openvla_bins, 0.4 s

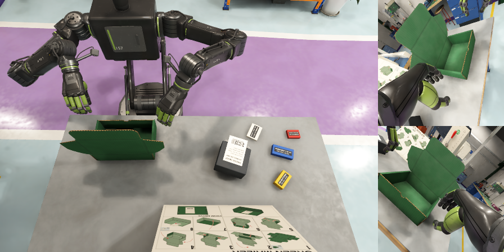R -401 -79 828, 8 71 69, 26 66 -71, 39, tips 15 20 124, 21 74 125, 4 74 125, -13 75 122, -27 77 109. L -79 -49 821, -2 47 88, 69 -63 35, 51, tips 15 -14 124, 21 -80 125, 4 -80 125, -13 -80 121, -28 -83 109. Base. Camera 1657, 2 -46 -89

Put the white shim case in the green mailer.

128 94 109 128 127 127 106 128 128 128 128 128 128 128 128 128 128 128 128 128 128 128 128 128 128 128 128 128 137 128 128 128 128 128 128 128 128 128 128 128 128 128 128 128 128 128 128
